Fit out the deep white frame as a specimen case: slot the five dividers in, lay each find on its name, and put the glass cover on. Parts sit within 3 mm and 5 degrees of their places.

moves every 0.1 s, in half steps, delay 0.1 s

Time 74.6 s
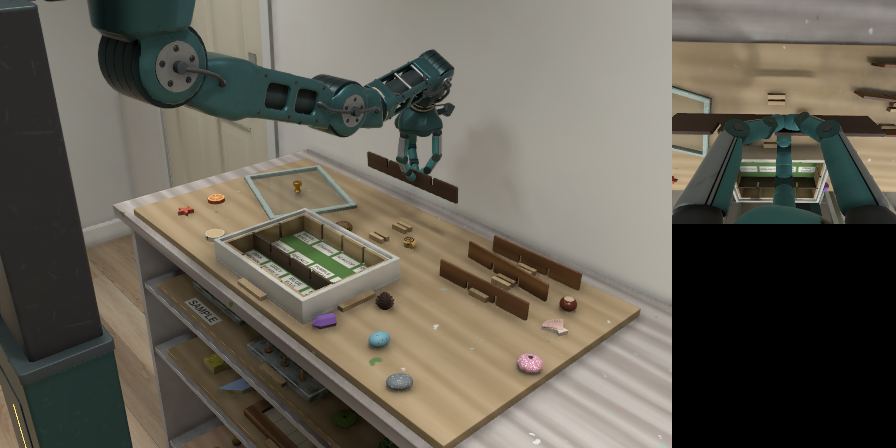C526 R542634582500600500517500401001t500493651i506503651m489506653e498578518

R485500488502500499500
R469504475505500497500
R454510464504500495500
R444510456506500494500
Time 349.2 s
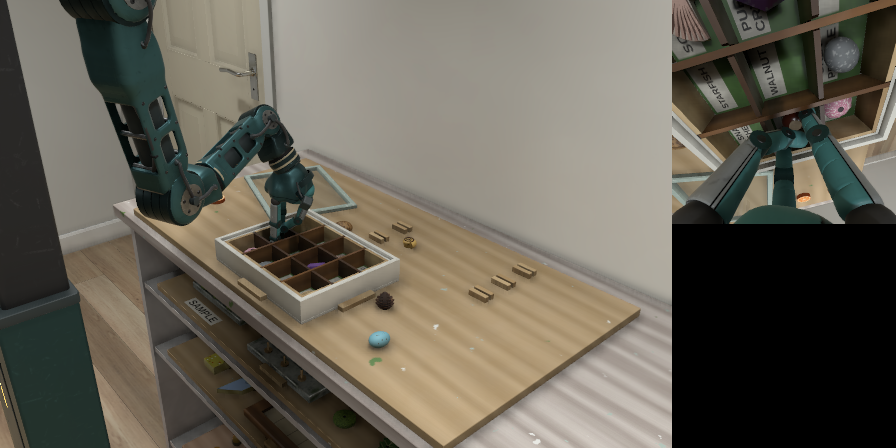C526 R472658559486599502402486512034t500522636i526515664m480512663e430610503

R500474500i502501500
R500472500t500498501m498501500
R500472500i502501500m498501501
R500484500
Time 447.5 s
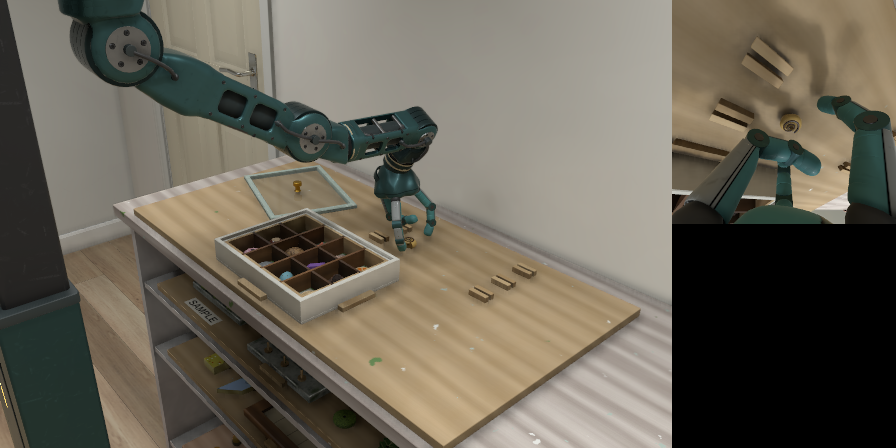C526 R535663565516597484572477435073t500529607i545526653m455526652e483592528

hold
hold
Rt500507514i482489508m518490509
Rt500508525i470483509m529483509
Rt500503526m528484507
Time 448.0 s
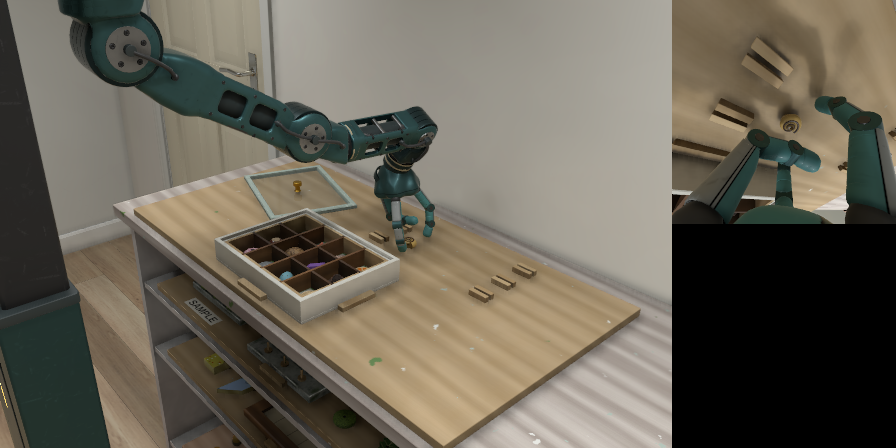C526 R535663565516597484572477435066t500533615i539523658m460523658e483592528

Rt500500514
Ri489494498m510494499
Rt500503498i495497499m504497499
Rt500501500i493496498
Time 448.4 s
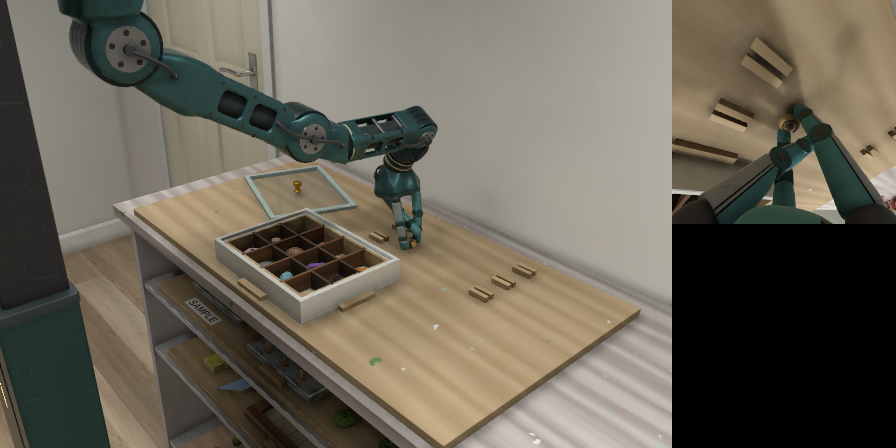C526 R535663565517597485572477435037t500535635i520511663m481511662e483592528

Ri494496499m505497499
Ri493496498
Ri496498499m503498499
hold
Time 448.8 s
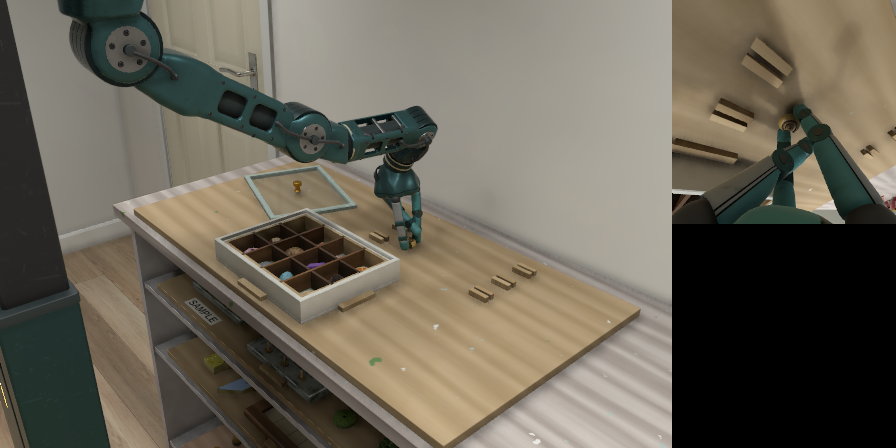C526 R535663565517597484572477435037t500535635i520511663m481511663e483592528

hold
hold
Rt500499500
Ri497499500m502499500
hold
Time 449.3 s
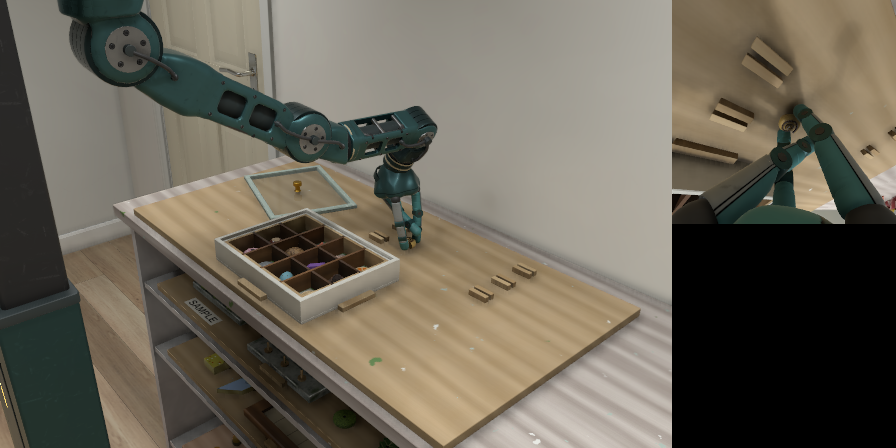C526 R535663565517597484572477435037t500535635i520511663m481511662e483592528

hold
Rt500499500i498499499m503498499
hold
Ri499500500m502498499
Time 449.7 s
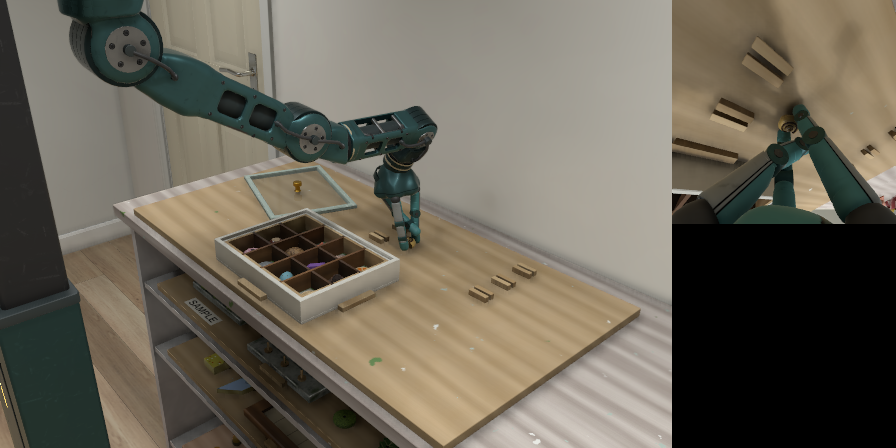C526 R535663565516597484572477435036t500534635i518511663m480512663e483592528

Rt500499500i502502500m502498500
Ri503503501m502497500
R500500500i502503500m502497499
R500498500t500499500i501503500m502497499
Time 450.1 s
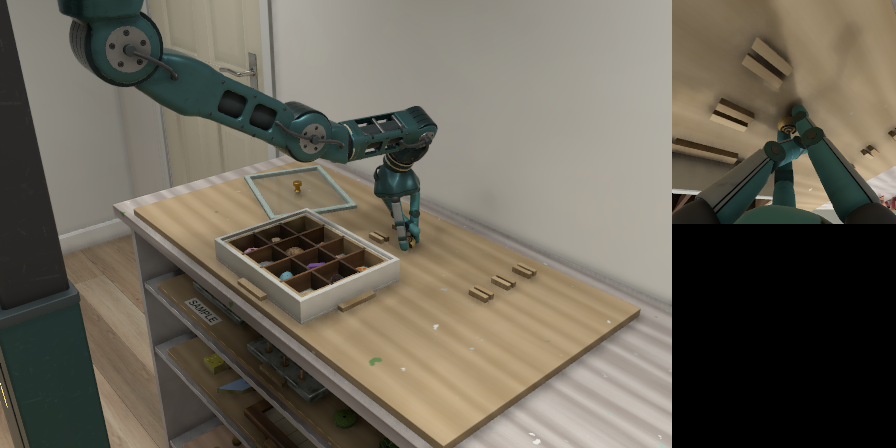C526 R535663565516597484572477435035t500533635i518511663m480512663e483592528

R501496502i500502500m502497499
R501492502i501503500m502497500
R500488500t500499500i502503501m503496499
R499484498i502503501m503496499
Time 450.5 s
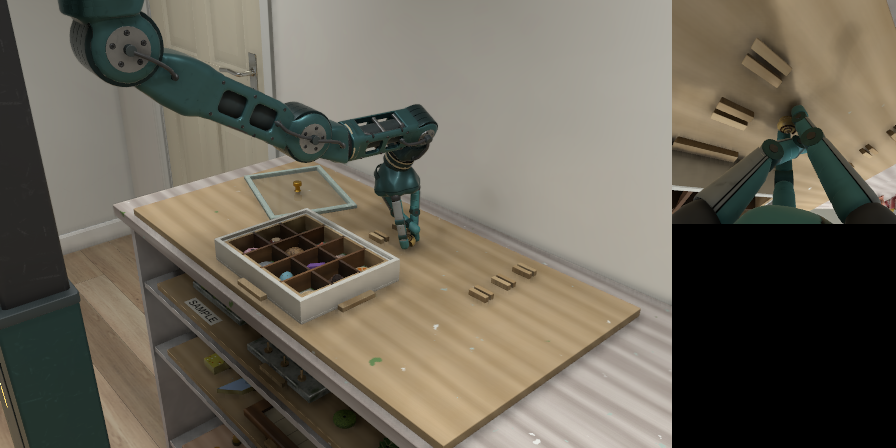C526 R535662566516597484572477435034t500532635i517510662m479512663e483592528

R500476500i502503500m502496499
R500466500
R496450501500502500500
R486430500500508500500
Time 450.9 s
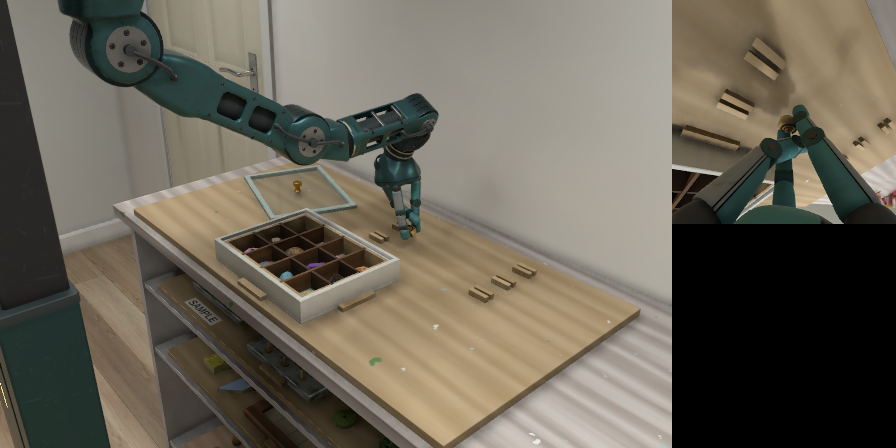C526 R535655566516597485572477434034t500531635i518511663m480511663e482593527

R469432504500516500500
R448458506500526500500
R435484508498532501500
R433498509499534503500
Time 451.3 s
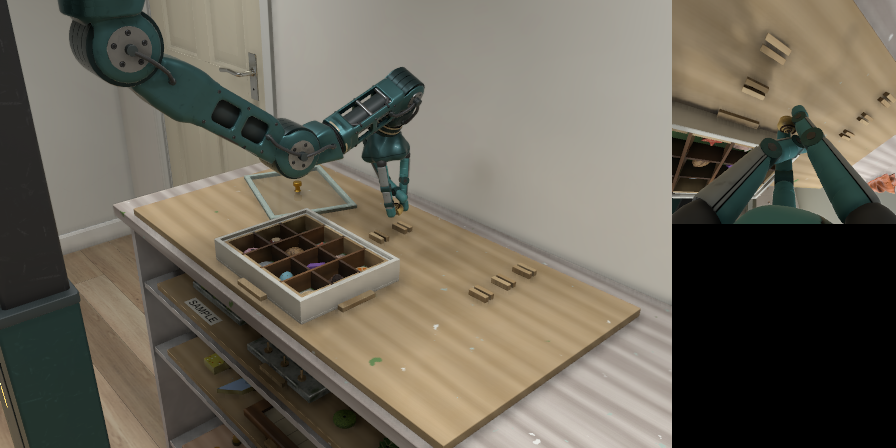C526 R526644566514597483561477424034t500531635i518510663m480512663e478599527

R435502510500534500500
R436502509500534500500
R435502508500534500500
R435502508500534500500
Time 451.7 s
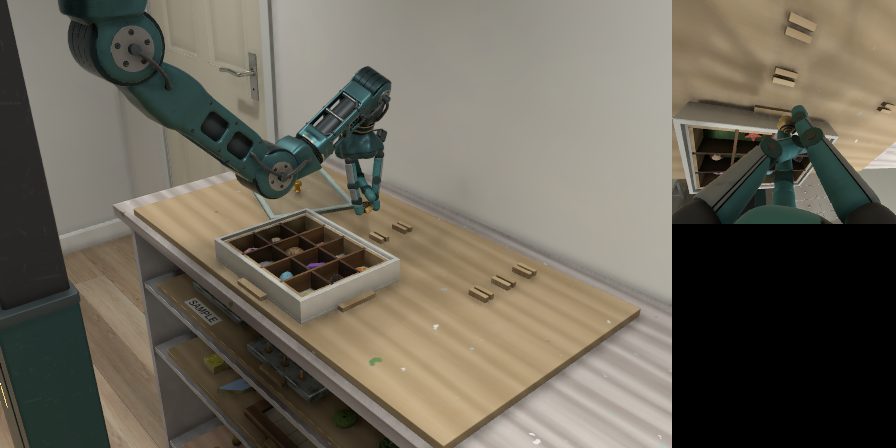C526 R512644568509597480540478411033t500531635i518510663m480512663e468608526

R435502508498534501500
R435502508498534501500
R435502508500534500500
R435502508500534500500
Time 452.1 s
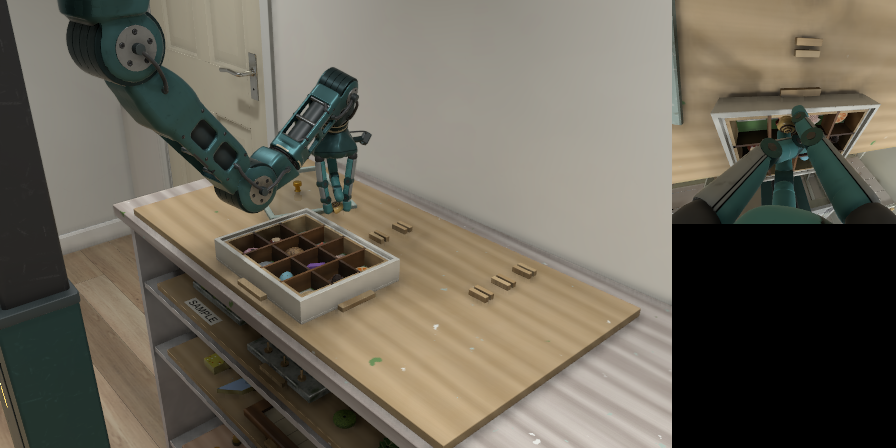C526 R497644570504597477516477404033t500531635i518510663m480512663e458615525

R438502508501532502500
R444502506501528502500
R457502505500522500500
R473500504498514501500
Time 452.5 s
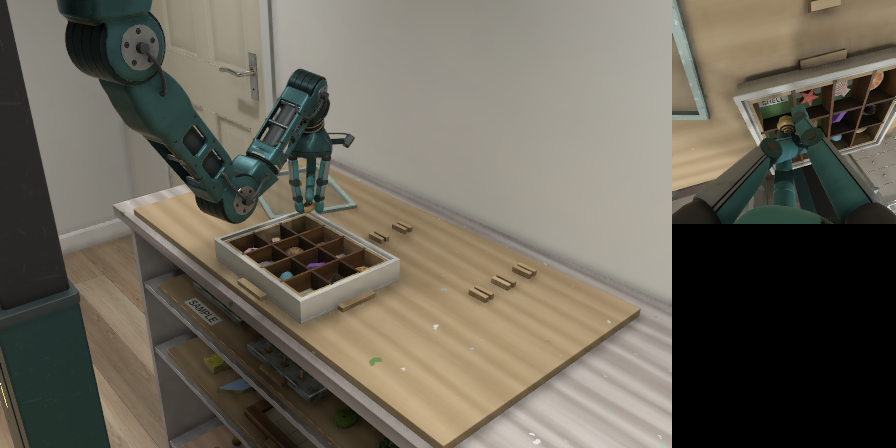C526 R484644572498598478493478403033t500531635i518510663m480512663e450619523

R484500501498508501500
R494500502500504500500
hold
hold
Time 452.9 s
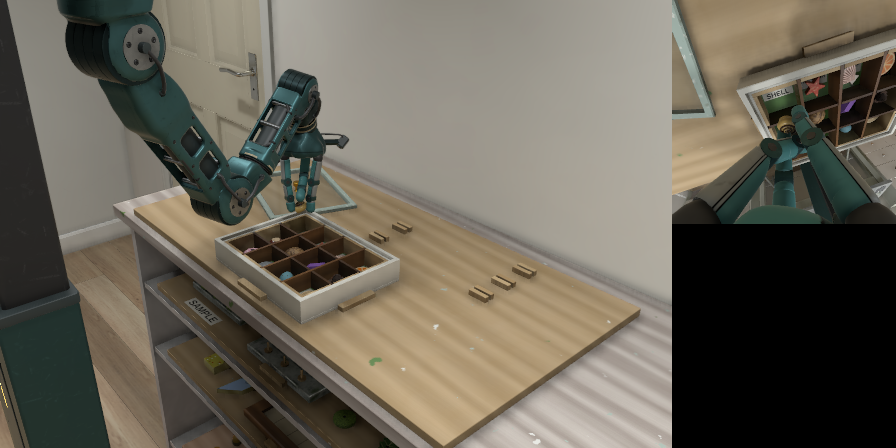C526 R481644572497597478488477403033t500531635i518510663m480512663e448620523

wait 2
R502514499t500498500i498499500
R503530498
R503548498t500498500
R502560499t500498500
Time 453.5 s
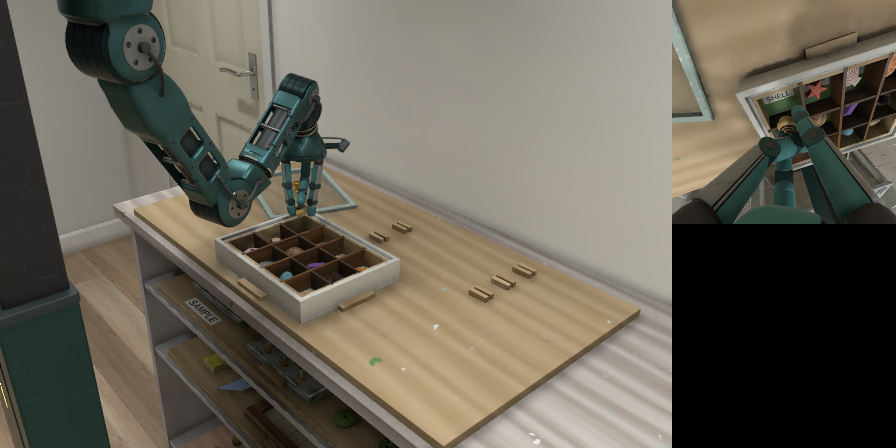C526 R481648572497597478488477403033t500530634i518510663m480512663e447621522

R502554499t500498500
R500542500t500498500
R500528500
R500518500
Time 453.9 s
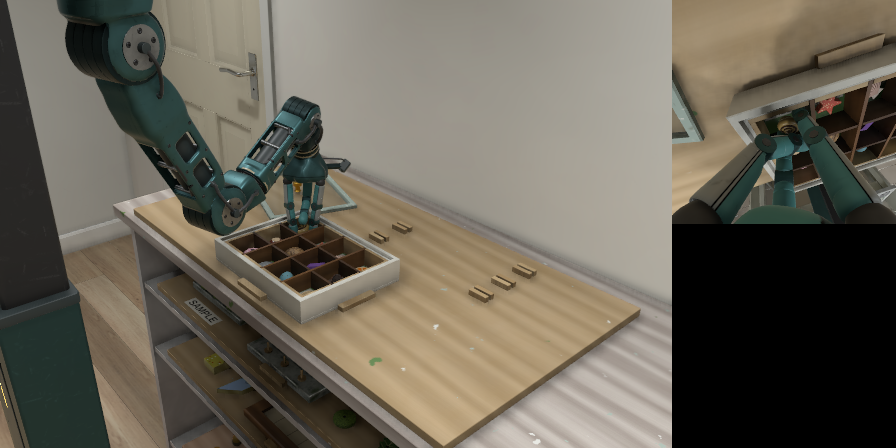C526 R482659572497597477488477403031t500528634i518510663m480512663e445623519

R500508500
hold
hold
hold
hold
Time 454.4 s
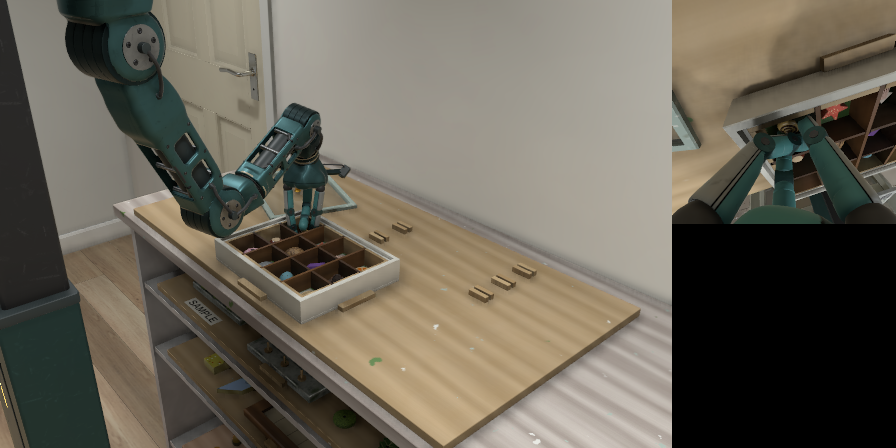C526 R482661572497597478488477403031t500527634i518510663m480512663e444623518

Rt500498500i506503501m493504501
Ri507504501
Rt500498500i507504501m493504501
Rt500498500i507504501m493504501
Rt500498499m493504501
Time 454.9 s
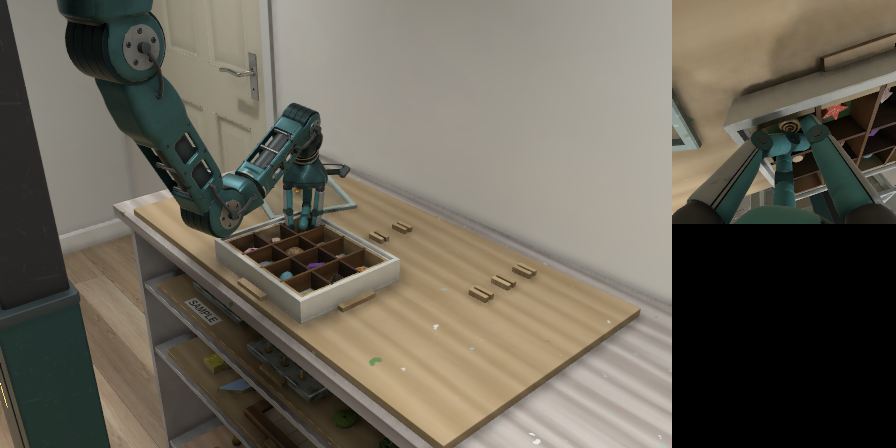C526 R482661572497597478488478403036t500525634i521512663m475515664e444623518

Rt500498499i507504501m493504500
Rt500499498
Rt500499499i507504501m495503500
Rm497502500
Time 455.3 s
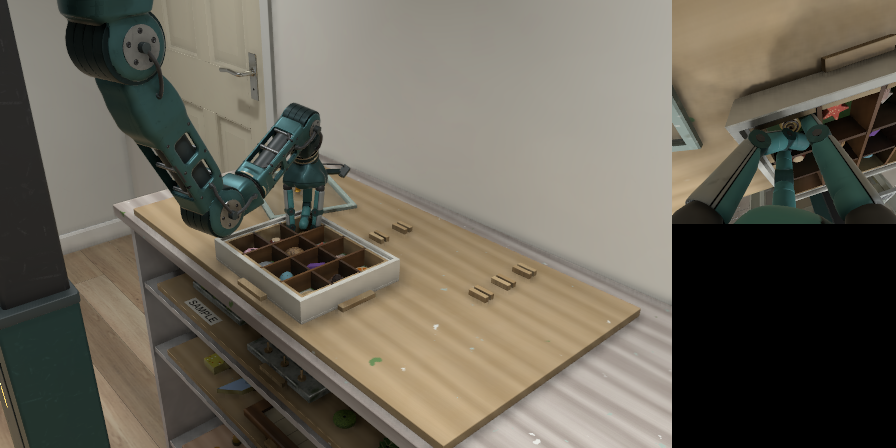C526 R482661572497597478488478403037t500523632i523513663m473516664e444623518

Rt500500499
Rt500501498m497502500
Rt500501497m497502500
Rt500500499i505503501m498501500
R501496497t500499500
R502492499m498501500
R502484499
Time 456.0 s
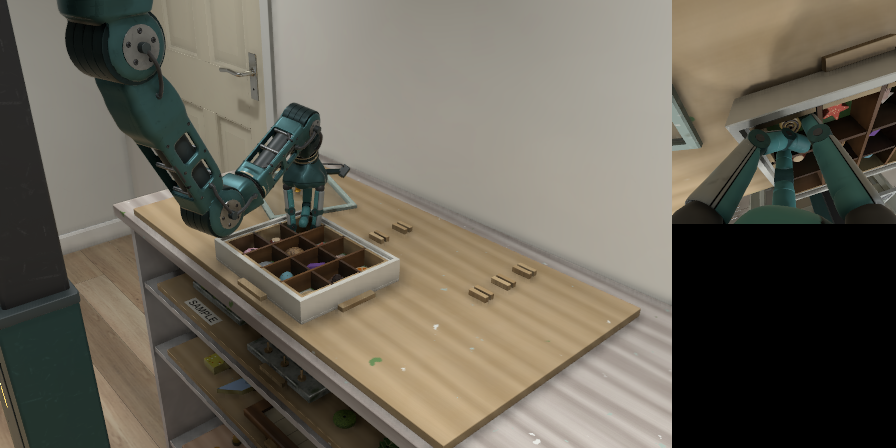C526 R481661572497597478488478403035t500523630i522513663m476514664e444623518

R502480499m498501500
R503476498t500500499m498501500
R502472499
R501470497t500501499m498501500
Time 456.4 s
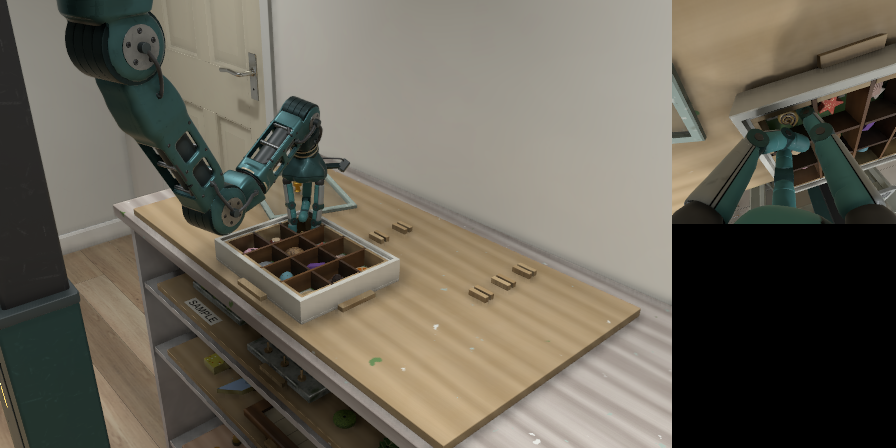C526 R482657572497597478488478403033t500523630i523513663m479512663e445623519

R502472499t500501498m498501500
R502482499t500501498i505503501
Rt500501498i505503501m498501500
Rt500501498i504502500m498501501
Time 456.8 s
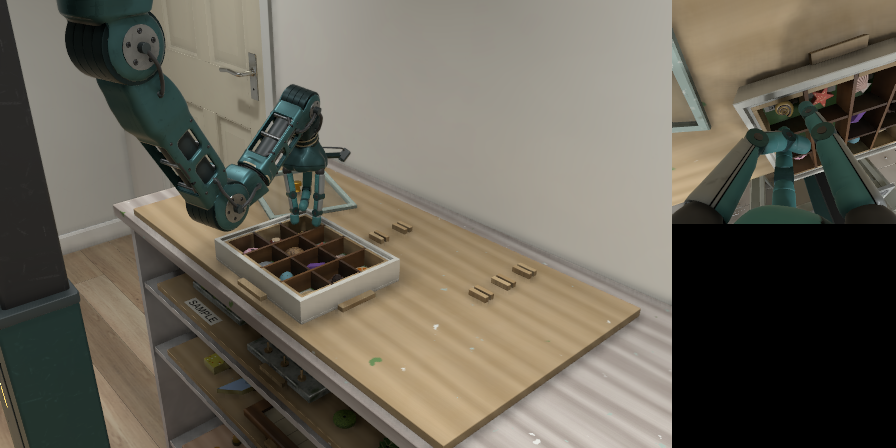C526 R482652572497597478488478403034t500524628i527516664m482510663e446622521

Rt500501498
R498498501t500504490i507504500m493504501
R500484500t500504489i507504500m493504501
R500470500t500503488m492504501
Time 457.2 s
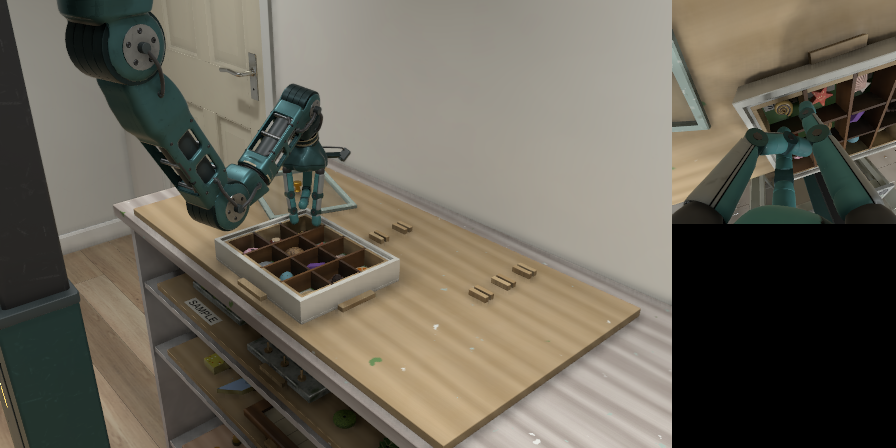C526 R482652572497597478488477403037t500526624i527516664m481511663e446622521

R500468500t500502489i507504500m492504500
R500474500t500501492m493504500
R500486500t500500495m491505500
Ri507504500m488507500
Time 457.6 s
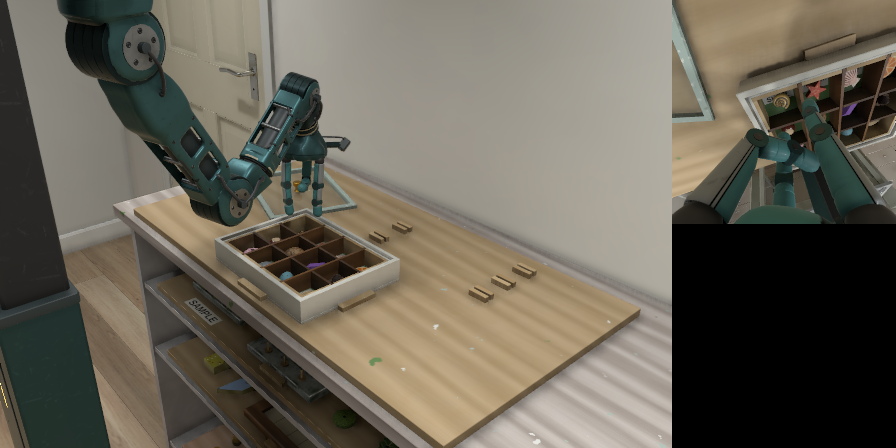C526 R482645572497597478488478403049t500530609i531518664m472516663e448620523

Ri507504500m487507500
Ri507504500m487507499
Ri507504499m488507499
Ri507504499m489506498
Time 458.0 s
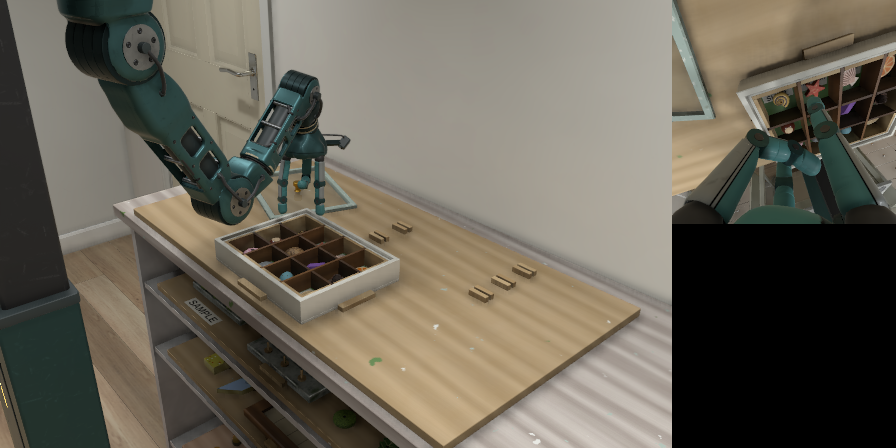C526 R482645572497597478488478403064t500529606i537522664m458524663e448620523

Ri507504499m489506498
Rm490506497
R499498498m489506497
R496488498506500498500i507504499m490506496
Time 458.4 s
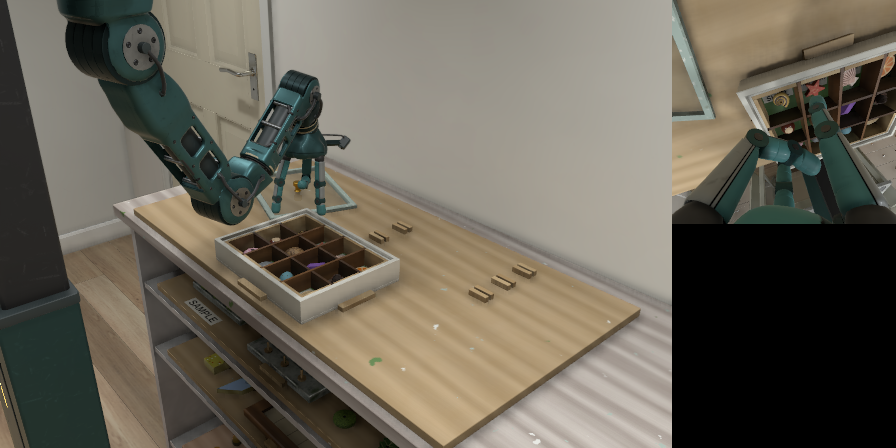C526 R482645572497597478488477403076t500529607i540523664m446531661e448620523

R494474494513500498500i507504499m488507496
R488456489522500497500i507504499m489507495
R483442485528500495500i507504499m488507494
R480434482531500496500i507504499m490506495
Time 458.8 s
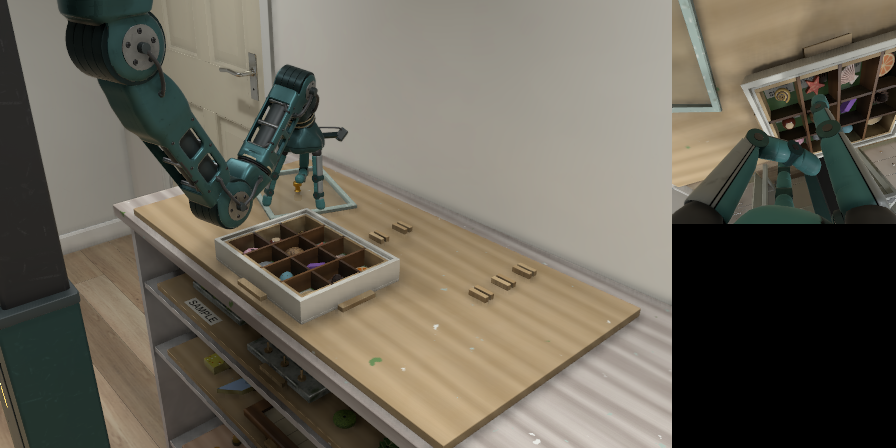C526 R480639571499599487488487402088t500529607i542524664m432539657e447621521

R482434483532500498500i507504499m488507493
R484440487529500497500t500500499i507504499m488507493
R487450487525500498500t500500498i507504499m490506493
R489466491516500499500t500499497i507504498m490506493
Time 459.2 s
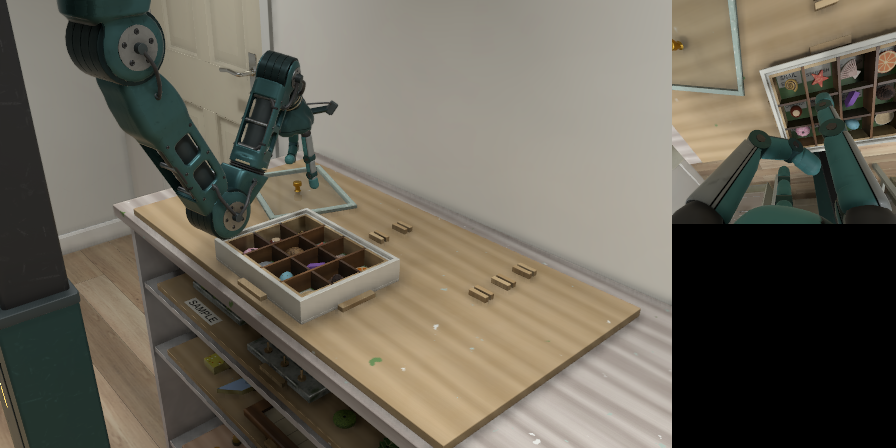C526 R476625569502599512488512401101t500529606i547527663m419547650e447623516

R494478494510500500500i507504498m492505493
Rt500499497i507504498m492505493
R500498500m493504493
Ri507504498m492505492
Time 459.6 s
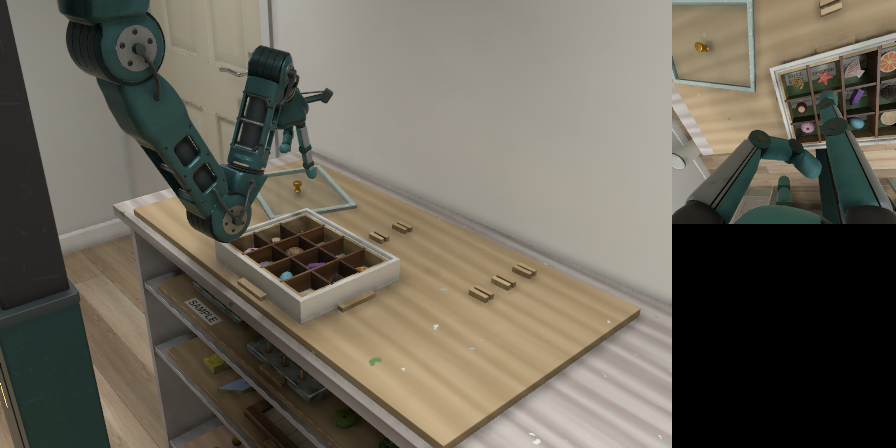C526 R475620567503598521488521403112t500528603i551529663m408553642e447624514

Ri507504498
Ri507504498
Ri507504498
Rt500500501i507504498
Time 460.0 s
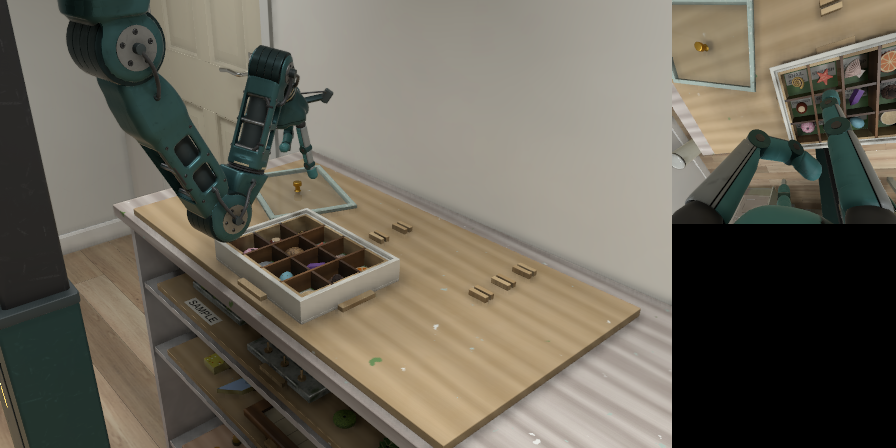C526 R475620567502598520488521403120t500528602i553531662m401557634e448624515

Ri507504498
R502500499t500501502i507504498
R508502494501496494500t500501502i507504498
R517504486500490490500i507504497
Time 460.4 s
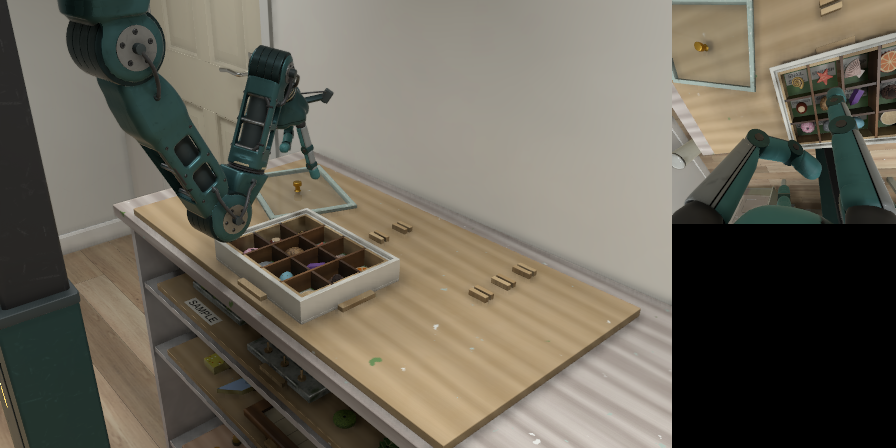C526 R475620567502598520488521403124t500528603i559534661m401557634e448624515

R529506475500482486500t500499498i507504497
R538510467499478481500i507504497
R540510466501478480500t500499497
R535508469500480483500i507504497
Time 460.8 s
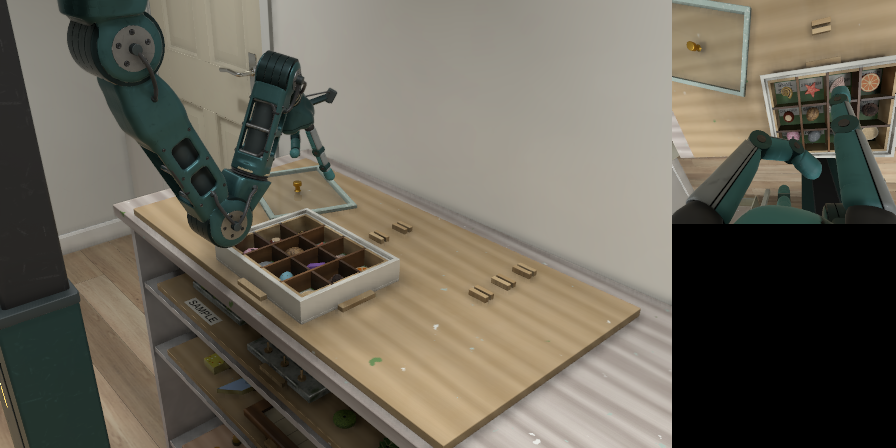C526 R481621562511597521502521402127t500528602i563536659m401557634e448625510

R524506479501486487500i507504497
R514506488500492493500i507504497
R508502494499496496500t500500502i507504497
Rt500501503i507504497
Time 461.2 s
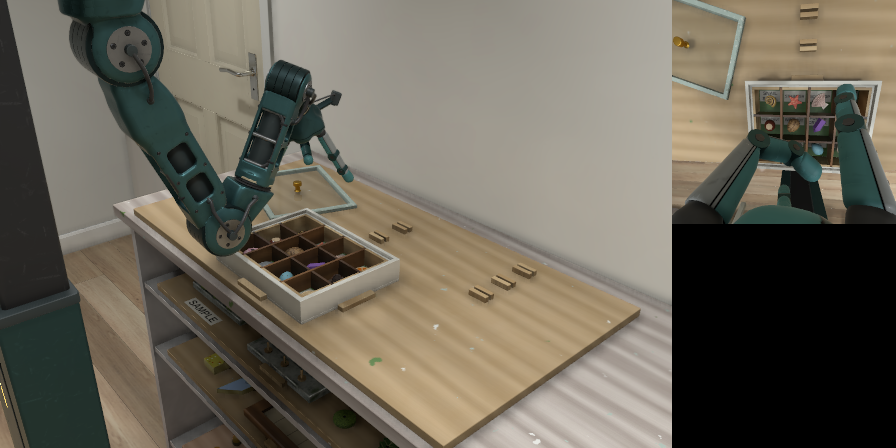C526 R487623558518596524515521403131t500528601i568539657m401557634e448626506

Rt500501505i507504496
Rt500501504i506504496
Ri507504496
hold
Ri507504496
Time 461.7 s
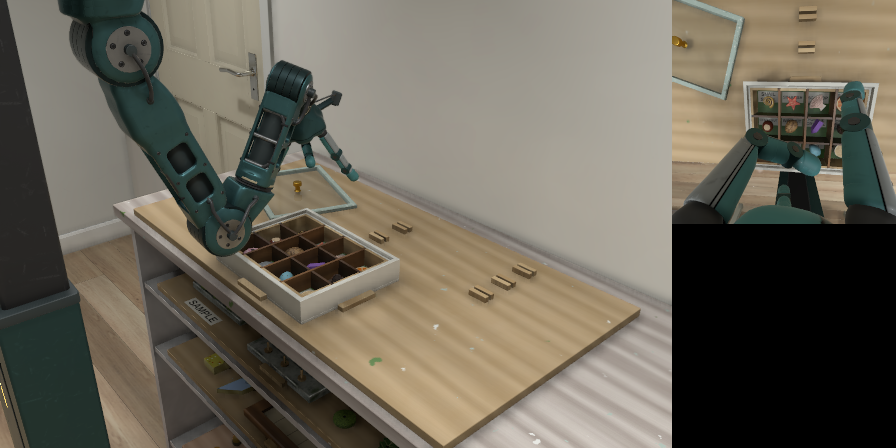C526 R487622557518595524516521404136t500529606i573542655m401557634e449626506

Rt500500501i506504496
Rt500504509i486492506m515491513
Rt500507520i443467510m552470529
Rt500502528i447470509m581453526
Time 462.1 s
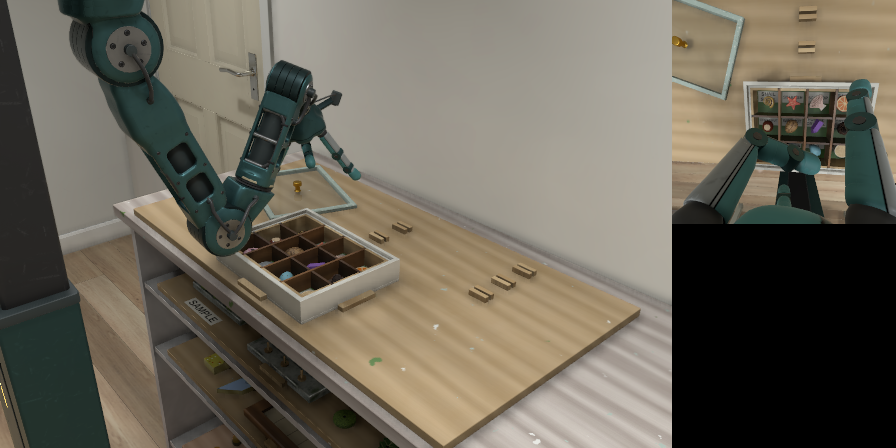C526 R487622557518595524516521404136t500530609i575543654m403556636e449626506

Rt500501518i465480503
Ri487493499
Rt500502499
Rt500501500m506496499
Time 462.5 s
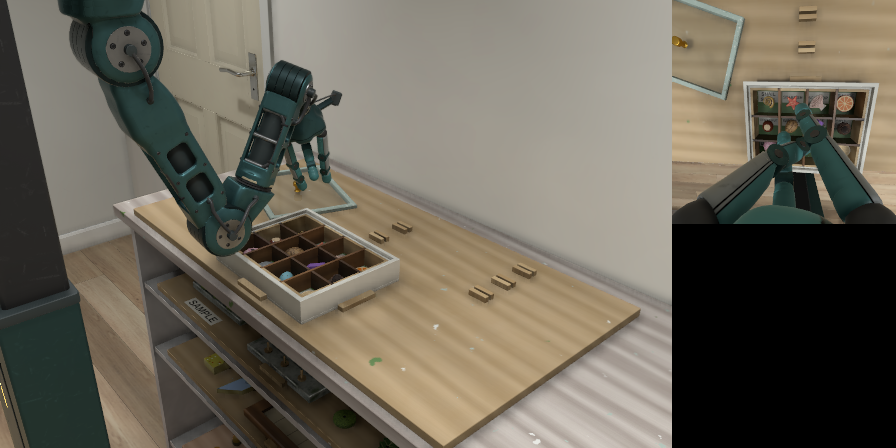C526 R487622557518595524516521404039t500534635i521512663m478513663e448626506

Ri499499500
hold
Ri496498499m493504501
hold
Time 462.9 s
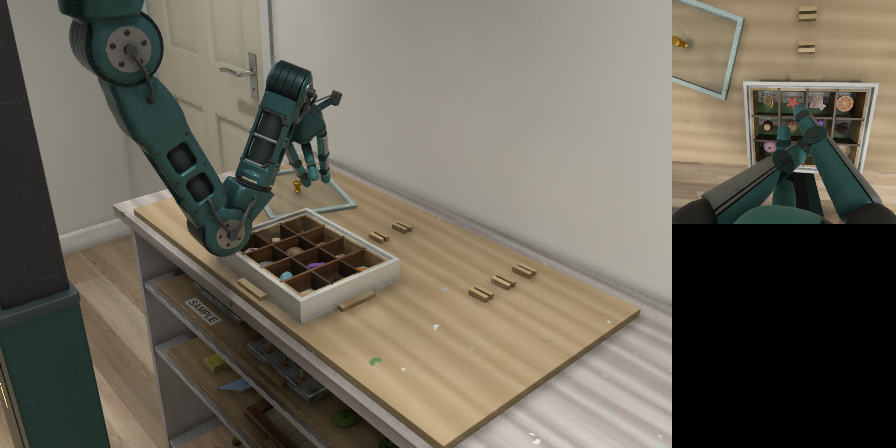C526 R487622557518595524516521404034t500535635i520511663m484509662e448626506

Rm500500499
Rm512493496
Rm515492495
Rm514492495
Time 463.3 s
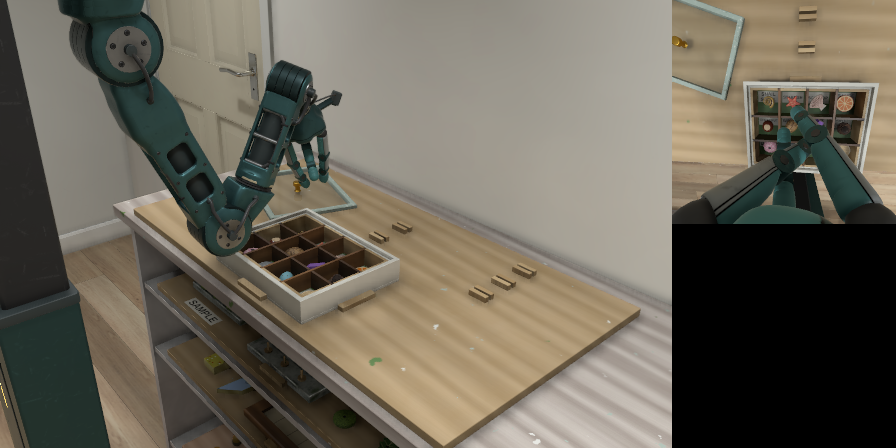C526 R487622557518595524516521404032t500535635i516509662m483510662e448626506

Rm510494495
Rm507496496
Rm505497497
Rm505497496
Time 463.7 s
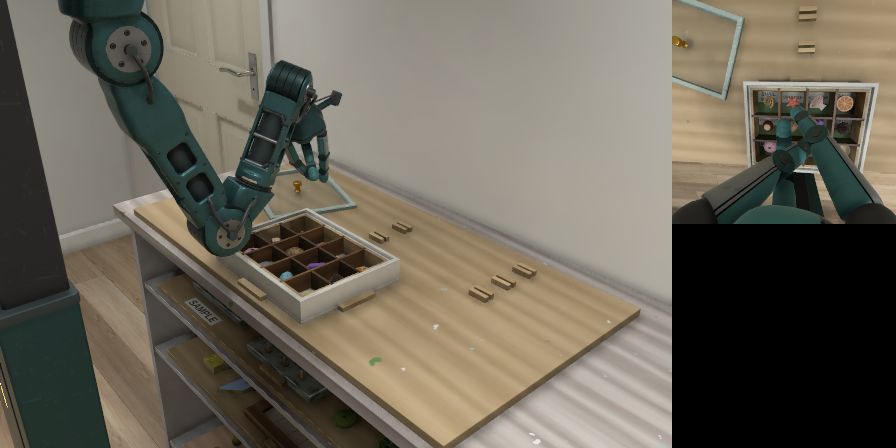C526 R487622557518595524516521404021t500535635i516509662m498501655e448626506

hold
Rm504498496
Rm503498496
R497502499m504498496
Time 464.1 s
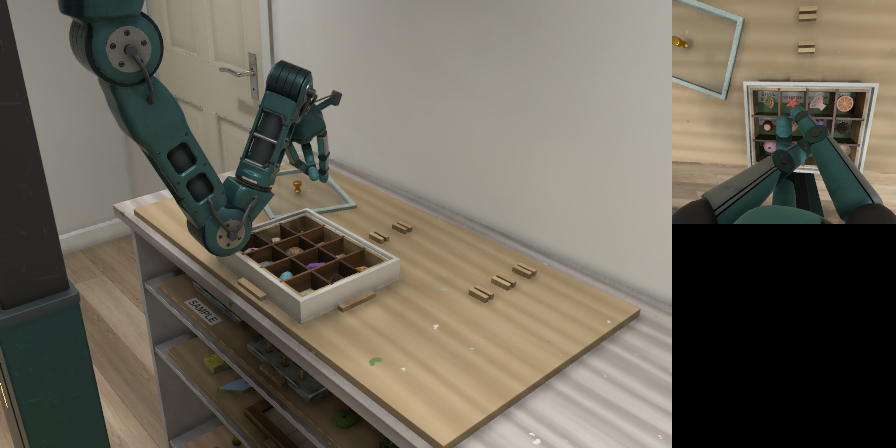C526 R487622557518595524516521404022t500535635i516509662m504498651e448626506

R488516496498500501500m504498496
R477532494495498503500m504498495
R462552490493498504500m503498495
R450570483492498506500m503498495
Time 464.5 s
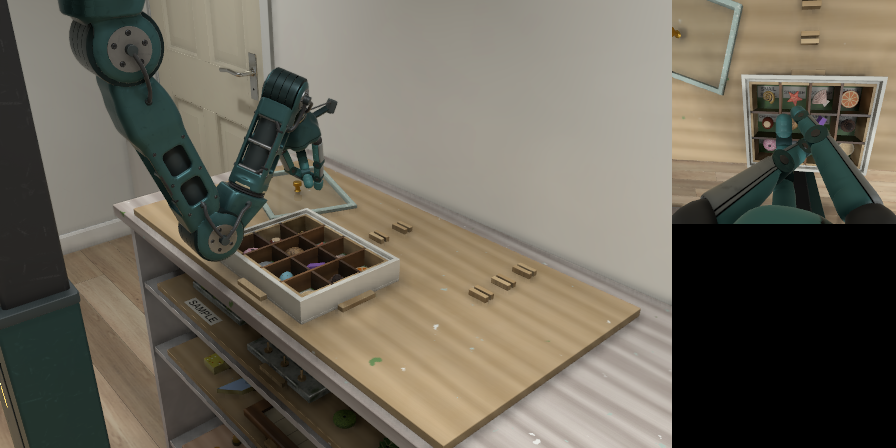C526 R484627556516596522516519403026t500535635i516509662m509495645e445627505

R447574483490496507500m503498495
R454564485492496506500m504498494
R466546489495498503500m503498494
R479528495497500502500m503498494
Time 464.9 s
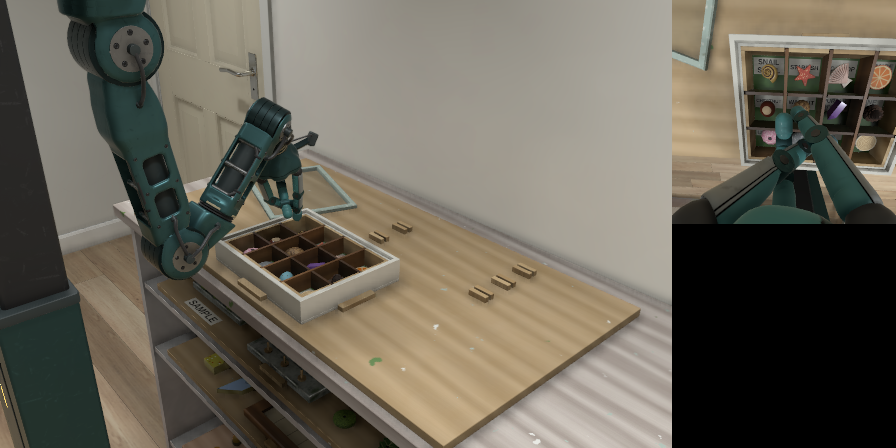C526 R473642553512598516518513403029t500535635i516509662m512493639e431631496

R492514498m503498494
Rm504498493
Rm504498493
R500498500m503498493
Rm503498493
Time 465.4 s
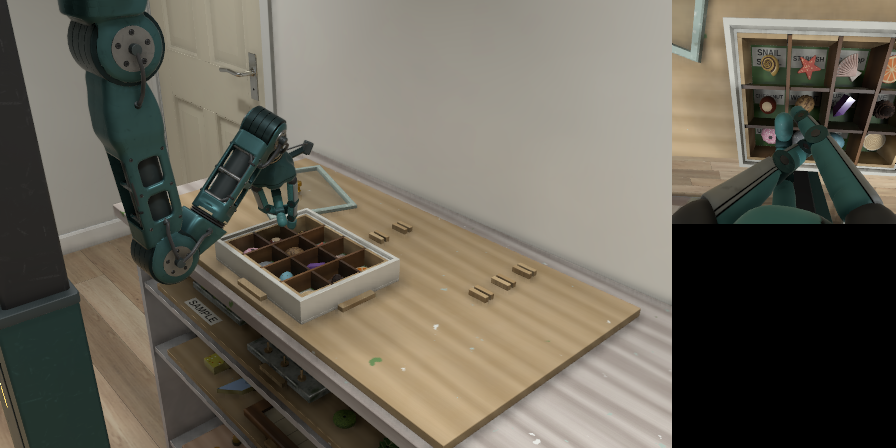C526 R471645552511598515518512402031t500536635i516509662m515492632e428631493

Rm503498493
Rm504498492
Rm504498492
R500502500m504498492
R505512504499498498500m503498492
R507524507499496498500m503498492
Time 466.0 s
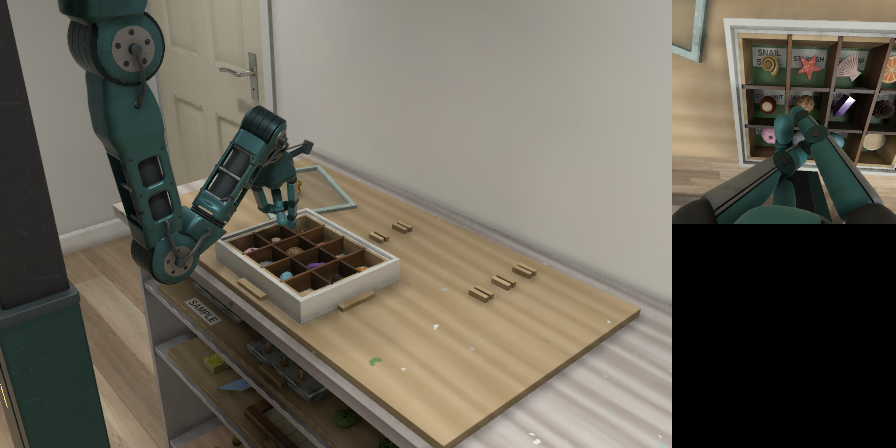C526 R471645552511598515518512402033t500537633i516509662m516491625e428631493

R504538507m503498492
R501548502m504498491
R499540498m504498491
R500526500500500500500m504498491
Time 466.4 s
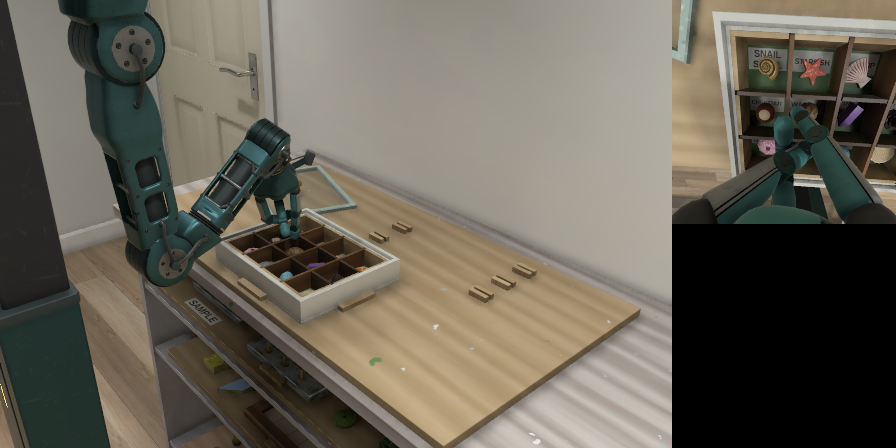C526 R472653553512598514520512403034t500538633i516509662m516491621e425632491

R500516500m503498491
R500510500m503498491
R502506499m503498491
R501502497m503498490
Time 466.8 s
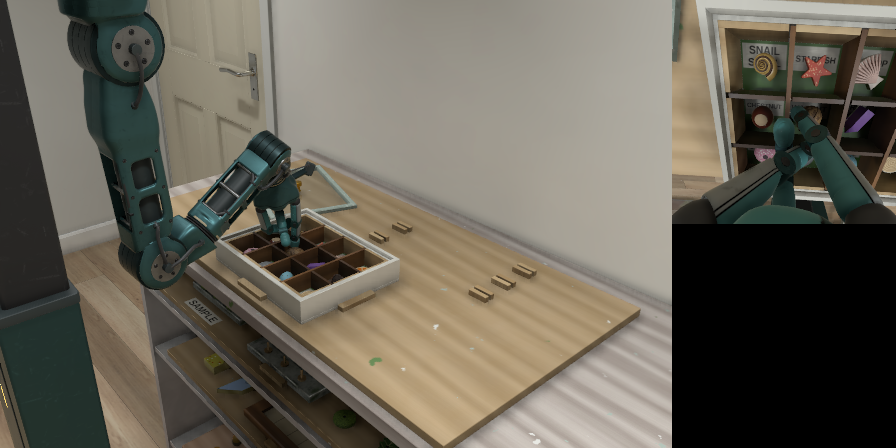C526 R472657553511598514520512403034t500538632i516509662m516491617e423632490

hold
R501500497m503498490
R501500497m503498490
Rm503498490
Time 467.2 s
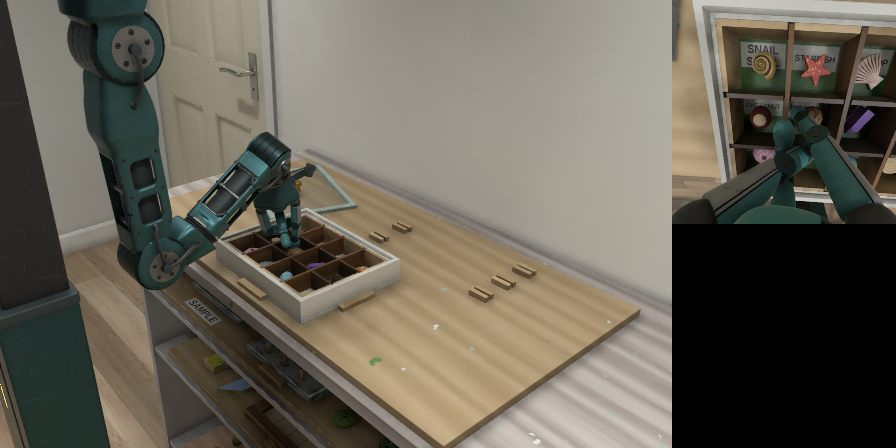C526 R472657553512598514520512403034t500539631i516509662m516491614e423632490

Rm503498490
Rm503498490
Rm503498490
Rm503498490
Rm503498489
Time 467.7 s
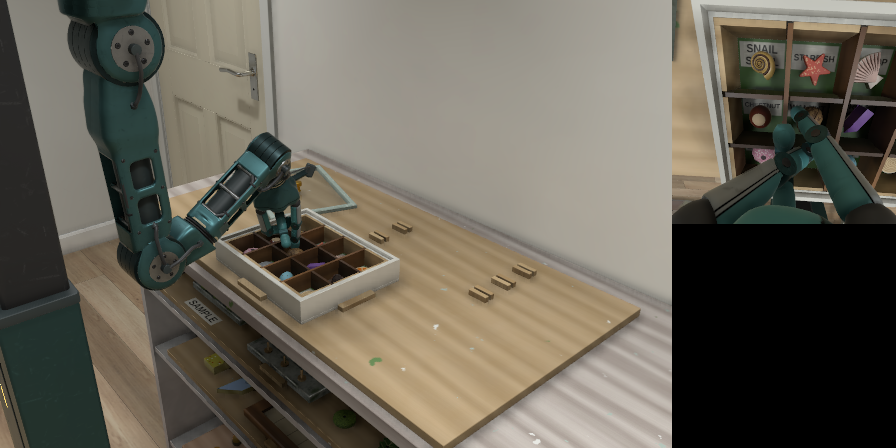C526 R472657553512598514520512403034t500540630i516509662m515491609e423632490

hold
R500498500
R500490500
R500476500
R501458502
R501444502
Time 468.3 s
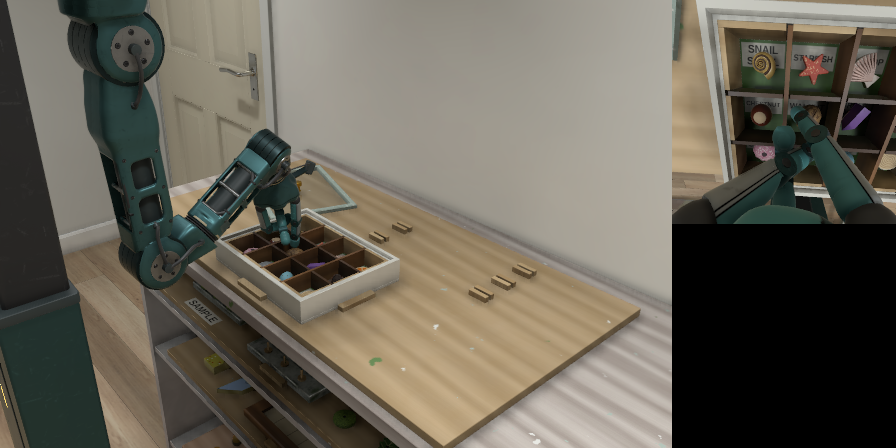C526 R472655553511598514519512403034t500540630i516509662m515491608e424632490

R500454500
R500470500
R500486500
hold
